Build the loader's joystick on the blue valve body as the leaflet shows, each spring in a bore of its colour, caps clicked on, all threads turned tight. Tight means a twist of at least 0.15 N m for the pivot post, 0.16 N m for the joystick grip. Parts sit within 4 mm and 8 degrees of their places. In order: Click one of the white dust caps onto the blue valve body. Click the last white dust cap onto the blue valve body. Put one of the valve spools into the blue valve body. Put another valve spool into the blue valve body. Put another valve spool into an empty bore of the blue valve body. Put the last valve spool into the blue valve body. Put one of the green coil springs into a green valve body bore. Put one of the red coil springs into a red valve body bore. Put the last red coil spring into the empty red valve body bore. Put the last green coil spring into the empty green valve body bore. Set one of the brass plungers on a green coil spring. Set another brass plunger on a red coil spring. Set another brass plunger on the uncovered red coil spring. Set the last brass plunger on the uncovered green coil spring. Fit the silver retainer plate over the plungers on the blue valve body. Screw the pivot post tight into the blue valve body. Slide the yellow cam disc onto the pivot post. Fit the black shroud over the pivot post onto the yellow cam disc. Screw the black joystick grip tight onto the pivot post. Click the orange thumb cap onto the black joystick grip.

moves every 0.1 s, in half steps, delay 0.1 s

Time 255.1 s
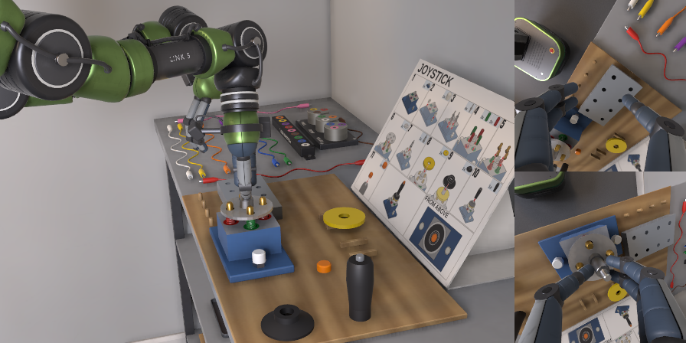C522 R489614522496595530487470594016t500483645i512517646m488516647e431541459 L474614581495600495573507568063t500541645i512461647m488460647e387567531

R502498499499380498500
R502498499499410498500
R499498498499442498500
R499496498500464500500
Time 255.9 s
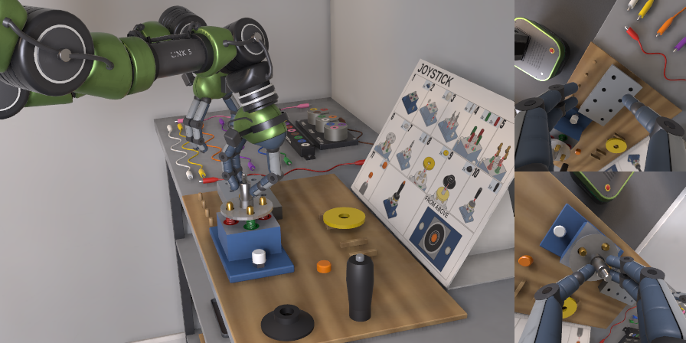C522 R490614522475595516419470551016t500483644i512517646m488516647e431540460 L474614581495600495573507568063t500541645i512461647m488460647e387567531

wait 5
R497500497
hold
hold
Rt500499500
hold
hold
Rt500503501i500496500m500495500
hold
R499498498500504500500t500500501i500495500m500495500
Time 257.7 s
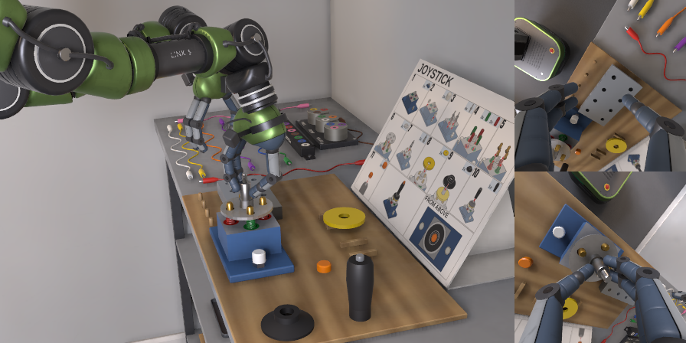C522 R490615522475595516421470553013t500483645i512513647m488514647e431540460 L474614581495600495573507568063t500541645i512461647m488460647e387567531

R496496495502542499500
R494496493502574499500t500516493i500489495m500485494
R492496494500606500500t500515494m500486495
R490496494500628500500
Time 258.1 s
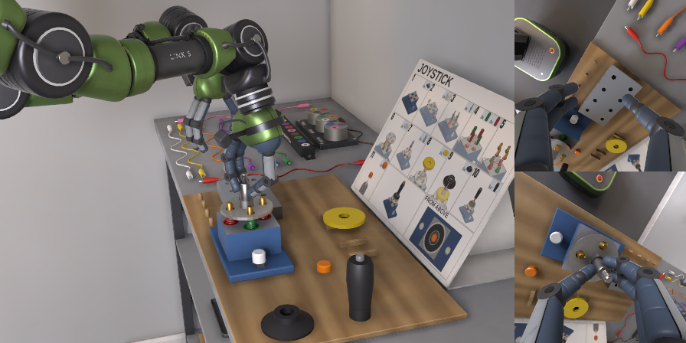C522 R490615522480595522434470569009t500486645i512512646m488513647e431541459 L474614581495600495573507568063t500541645i512461647m488460647e387567531

R490496494500638500500
R491496496500640500500t500517492i500488495m500485493
R489498499501642502500t500519491i500486494m500483492
R489496499501642502500t500521489i500485493m500481491
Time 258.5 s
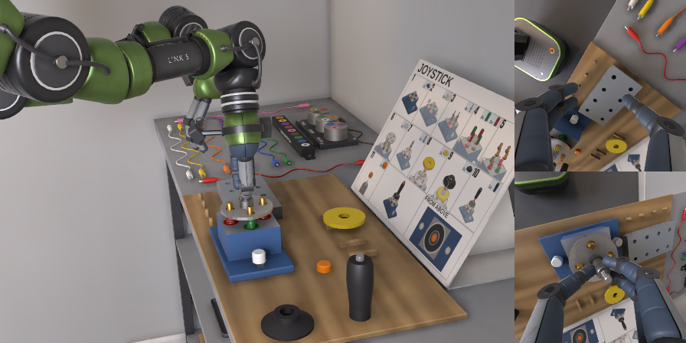C522 R489615522501595530500470595009t500486645i512512646m488513647e430542459 L474614581495600495573507568063t500541645i512461647m488460647e387567531

R490496501501638502500m500482492
R492496500501614502500t500521490i500485493
R494496500501590502500
R496496499500570500500
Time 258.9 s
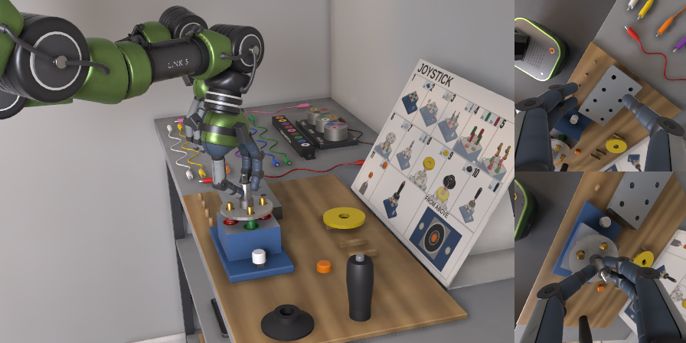C522 R488615522521595521567470568009t500486644i512512646m488512647e430542459 L474614581495600495573507568063t500541645i512461647m488460647e387567531

R496496499500562500500
R496496499500560500500
R496496499502560499500t500518492i500486494m500483493
R496496499502558499500t500515494i500489495m500486494
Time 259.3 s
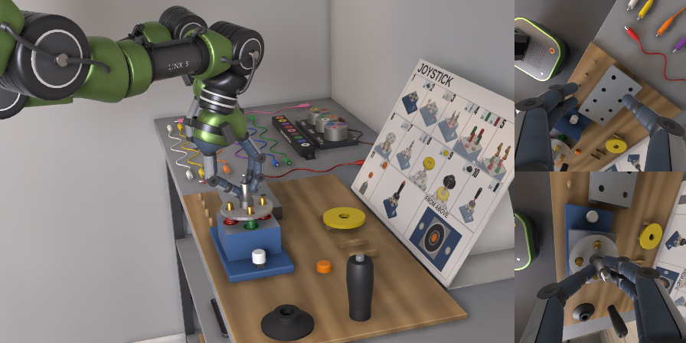C522 R488615523528595511588470538008t500486644i512512646m488512647e430542460 L474614581495600495573507568063t500541645i512461647m488460647e387567531

R496496501502558499500t500514494
R496496501500558500500i500490496
R496496501500560500500t500516493i500488495m500485493
R498496501502560499500t500515493
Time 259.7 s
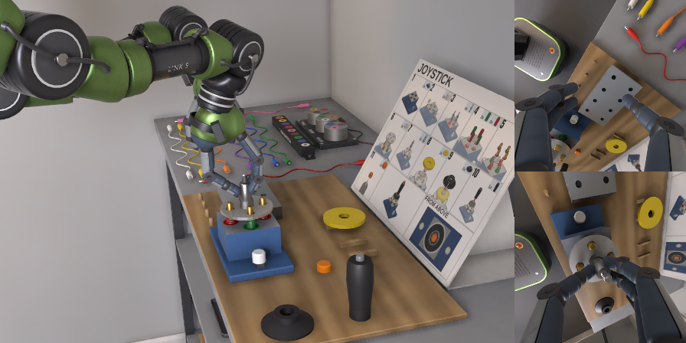C522 R488615523530595502595470507009t500486644i512512646m488513647e430541460 L474614581495600495573507568063t500541645i512461647m488460647e387567531

R498496501502558499500t500514494i500489495m500486494
R498496501502558499500
R498496501500558500500t500516493i500488495m500484493
R498496501500560500500t500518492i500486494m500482492
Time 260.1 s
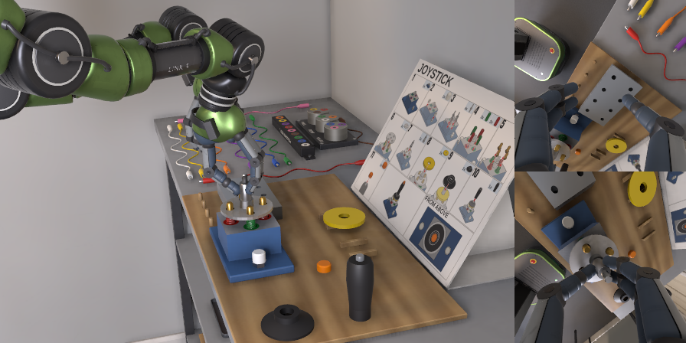C522 R488615523529595492592470474009t500486644i512512646m488513647e430541460 L474614581495600495573507568063t500541645i512461647m488460647e387567531

R498496501502560499500t500516493i500488495m500484493
R498496501502558499500t500518492i500486494m500482492
R500496500502558499500t500520490i500484493m500480491
R499496498500558500500
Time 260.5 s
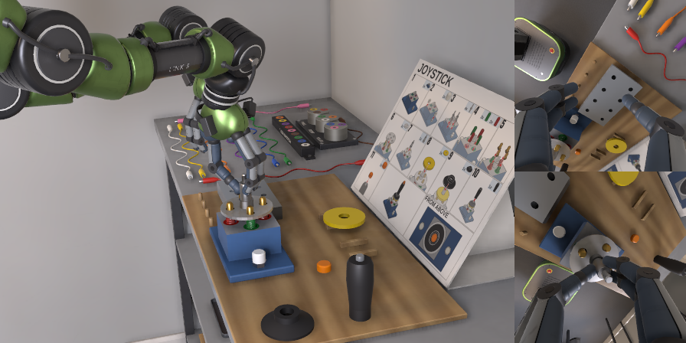C522 R488615524524595483578470445009t500486644i512512646m488513647e431540460 L474614581495600495573507568063t500541645i512461647m488460647e387567531

R499496498499560498500i500485493
R499496498499560498500t500519491
R499496498501558498500
R499496498502546499500
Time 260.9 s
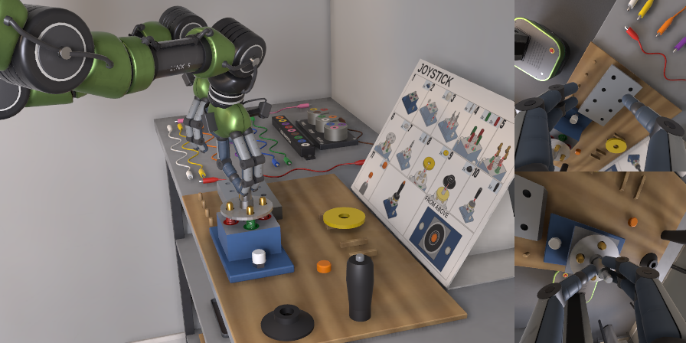C522 R489615524517595475555470422008t500487644i512511646m488513647e431540461 L474614581495600495573507568063t500541645i512461647m488460647e387567531

R496498495500484500500
Ri500487494m500478489
hold
hold
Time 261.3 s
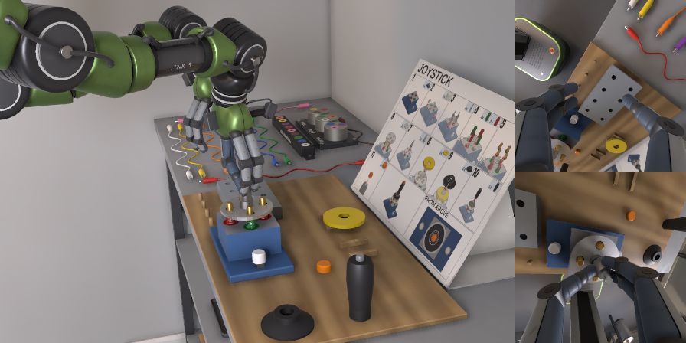C522 R489615524516595475551470419007t500487644i512510645m488513647e431540461 L474614581495600495573507568063t500541645i512461647m488460647e387567531

hold
R497498497500516500500
R499498496500532500500
R499496496500544500500
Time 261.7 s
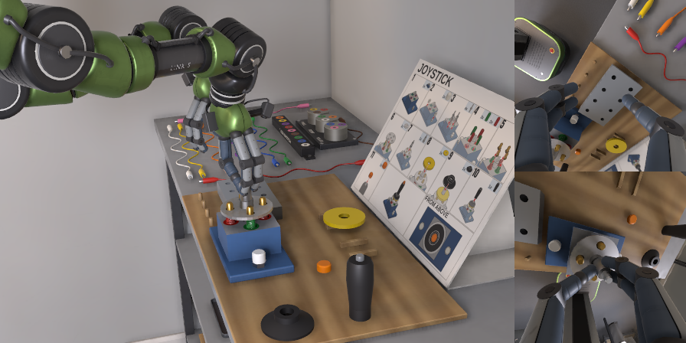C522 R489615524516595475553470421007t500487644i512510646m488513647e431540461 L474614581495600495573507568063t500541645i512461647m488460647e387567531

R499496496500548500500
R499498496499546498500
R498498494499542498500
R496498495499530498500t500518492i500490495m500477489
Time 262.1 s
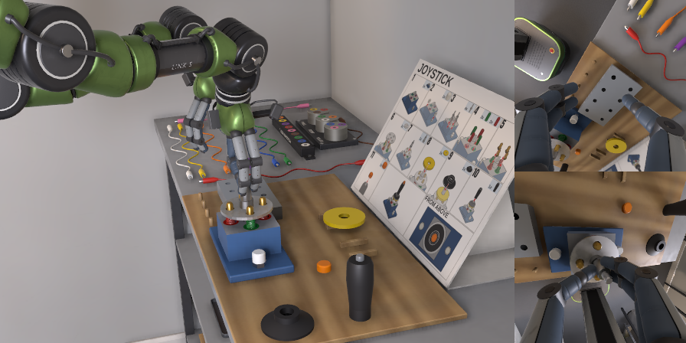C522 R489615524509596472532470410007t500487644i512508645m488514647e432539461 L474614581495600495573507568063t500541645i512461647m488460647e387567531

hold
hold
hold
Rm500476488
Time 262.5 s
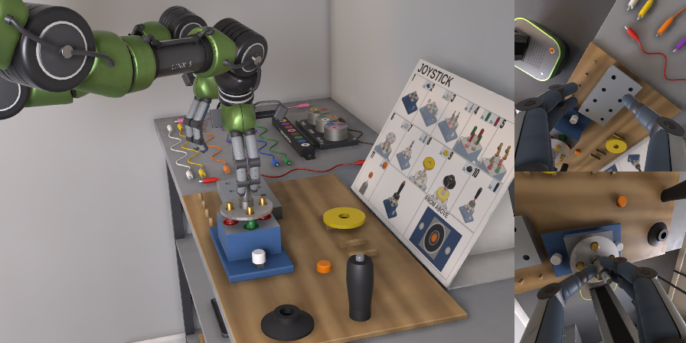C522 R489615524506595471520470407007t500487644i512508645m488515647e431539461 L474614581495600495573507568063t500541645i512461647m488460647e387567531

hold
R497496497500500500500
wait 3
R497498497500500500500
hold
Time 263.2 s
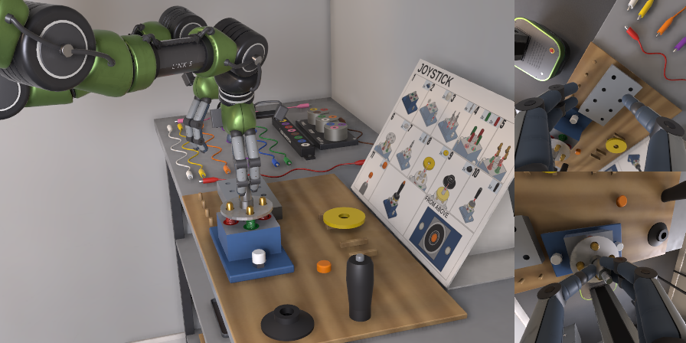C522 R489615524506596471521470407007t500487644i512508645m488515647e432539461 L474614581495600495573507568063t500541645i512461647m488460647e387567531

hold
Ri500492496m500475487
Rt500513495i500494497m500482492
R495496495t500504499i500498499m500494498
Rt500499500i500501500m500501500
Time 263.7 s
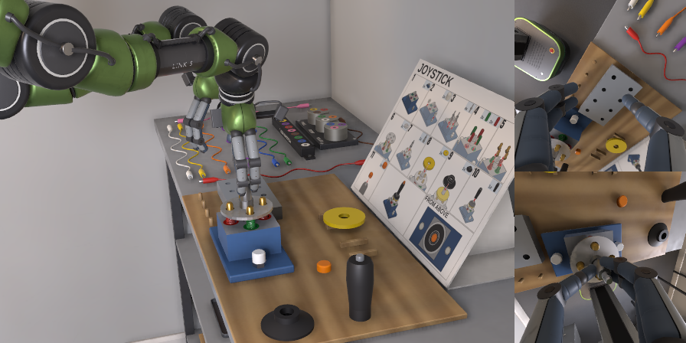C522 R490615524506596471521471407007t500487644i512508645m488515647e432539461 L474614581495600495573507568063t500541645i512461647m488460647e387567531

R494498493498502499500t500498500i500502500m500502500
Rt500497500i500503500m500503500
Rt500496500i500506500m500504499
R495498495500502500500t500485501i500519501m500512499
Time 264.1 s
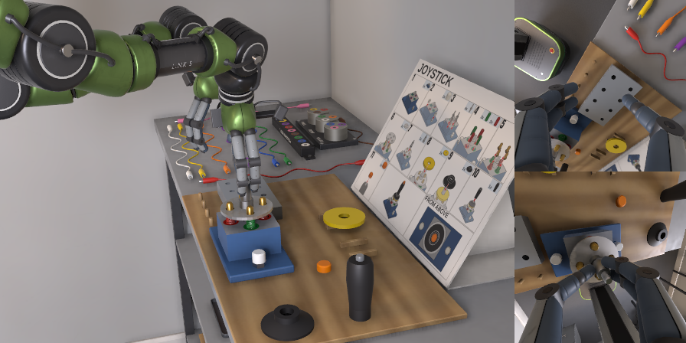C522 R489615524506595470521470407013t500484644i512511645m488518648e432539461 L474614581495600495573507568063t500541645i512461647m488460647e387567531

Rt500476501i500529501m500518499
R497496497t500483501i500525501
R499494496i500512500
R499488496i500502500
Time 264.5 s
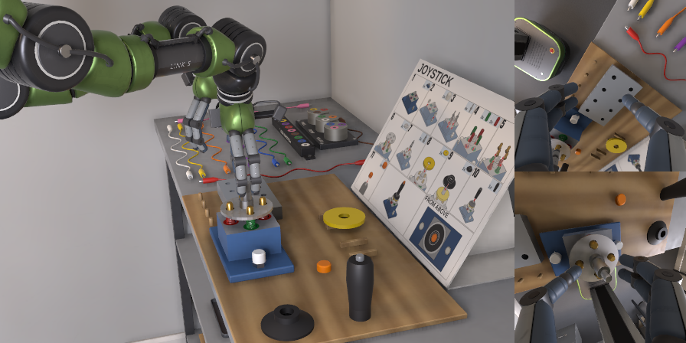C522 R489615524506595470520470407056t500463646i512537646m488535647e431539461 L474614581495600495573507568063t500541645i512461647m488460647e387567531

R499478496i500498500
R497466497
R498450499
R503442495501494496500
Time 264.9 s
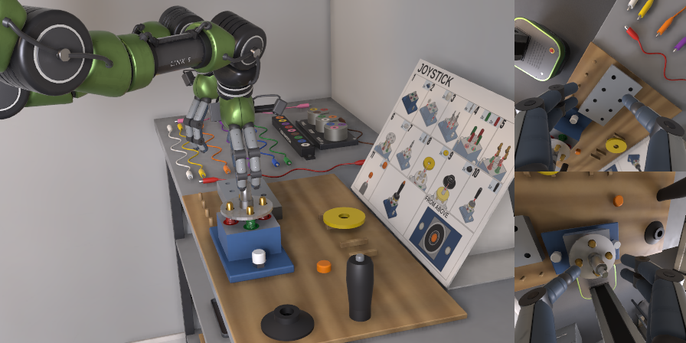C522 R489611524506595471520470407057t500463646i512537646m488537647e431540460 L474614581495600495573507568063t500541645i512461647m488460647e387567531

R527452486500472484500
R553470473497446468500 L500498494
R573486465494420456500 L510498483502494499500
R581492465491406446500 L523498464502490499500
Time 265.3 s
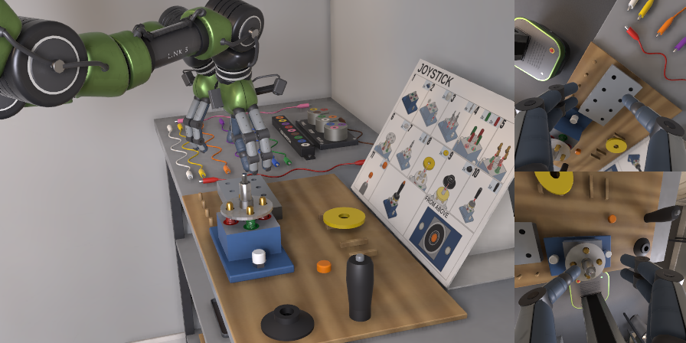C522 R495604522522594473533466412057t500462646i512537646m488537647e430543458 L474614580495600495573507569063t500541645i512461647m488460647e387567531

R579492469489398445500 L538498444501486498500
R570490474484396444500 L550500426501484498500
R555486482480394445500 L560500412501482498500
R540484487477392448500 L568502404503480497500
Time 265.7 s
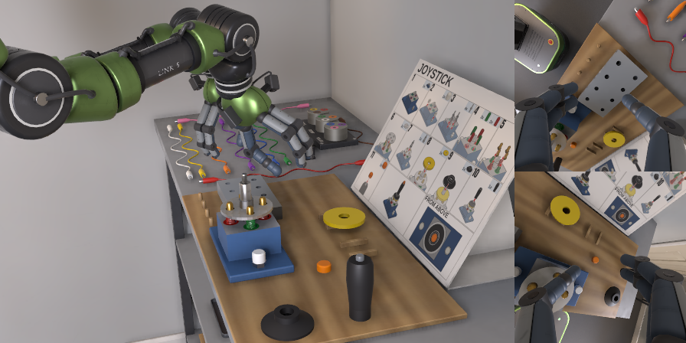C522 R509603517560579491562446444057t500462646i512537646m488537647e426551451 L480614571496600496567506574063t500541645i512461647m488460647e390567529

R523484492473392449500 L573502398503480497500
R508486492470392452500 L573502396503480497500
R491490490467394455500 L573500398502480499500
R478494488463394456500 L568500402502480499500
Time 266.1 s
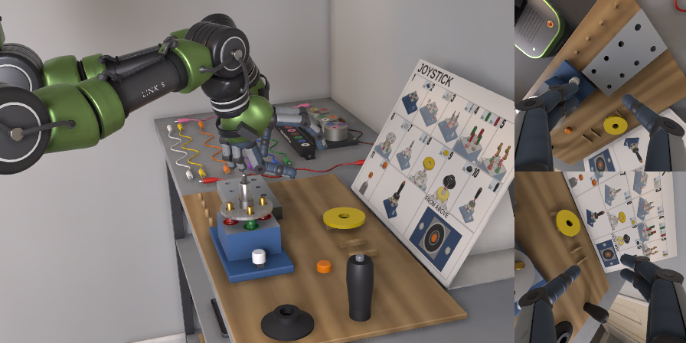C522 R514600517576560525563423495057t500462646i512537646m488537647e420558443 L493615555498600497558504581063t500541645i512461647m488460647e398564524

R462502484459394459500 L561498414501482498500
R450508477456394462500 L546500429503486497500
R439514467453394465500 L533498449501488498500
R428520458449394467500 L522498467502490499500
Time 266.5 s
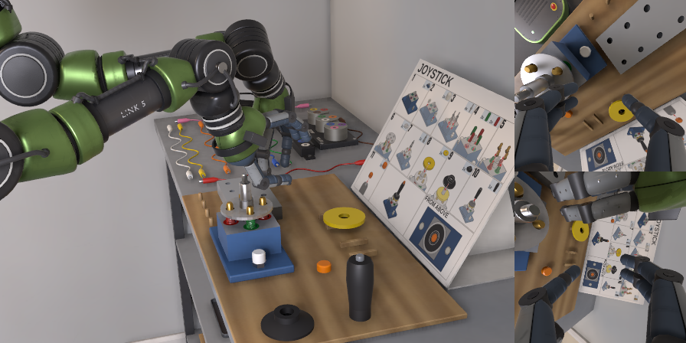C522 R508600515564553555532416544057t500462646i512537646m488537647e414564435 L503615541499600498550502587063t500541645i512461647m488460647e407559520

R422526445446396470500 L510498483
R418532432442398473500
R416534418440400478500
R415536405436402481500
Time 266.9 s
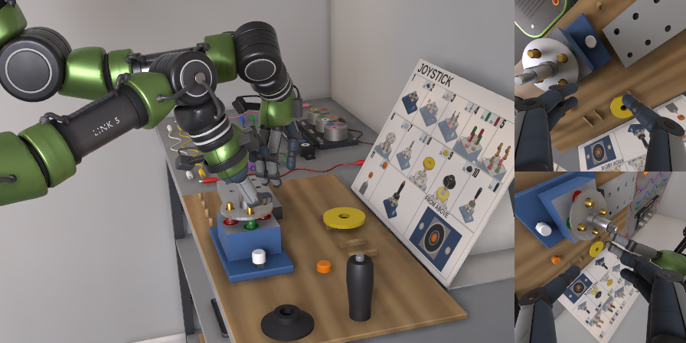C522 R495605506536564568482434573057t500462646i512537646m488537647e406569427 L505615538499600499546502589063t500541645i512461647m488460647e411557518

R418534394435404483500
R424532386436408487500
R431528380437414491500
R436522377438420493500
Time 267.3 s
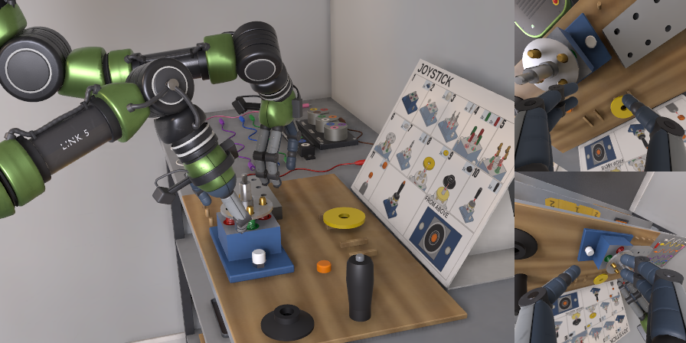C522 R481611488509585553437464569057t500462646i512537646m488537647e398572419 L505615538499600499546502589063t500541645i512461647m488460647e411557518

R444514375438424495500
R451506379441432496500
R461500392448442498500
R469498411456454500500
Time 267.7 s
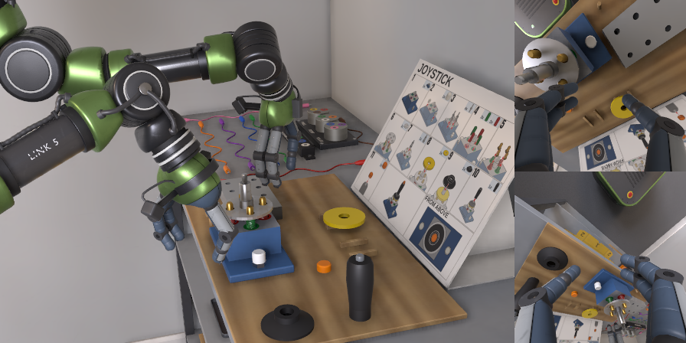C522 R472614467496598522411487544057t500462646i512537646m488537647e390573413 L505615538499600499546502589063t500541645i512461647m488460647e411557518

R478496438469466500500
R486496458480478502500
R492496477
hold
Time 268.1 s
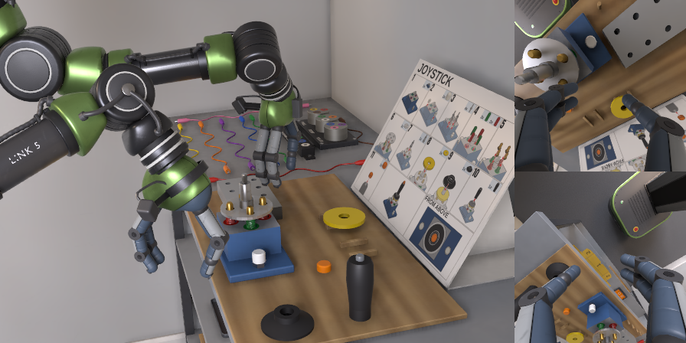C522 R468614456494600503404493528057t500462646i512537646m488537647e386574410 L505615538499600499546502589063t500541645i512461647m488460647e411557518

R497500497498498501500
hold
hold
hold
hold
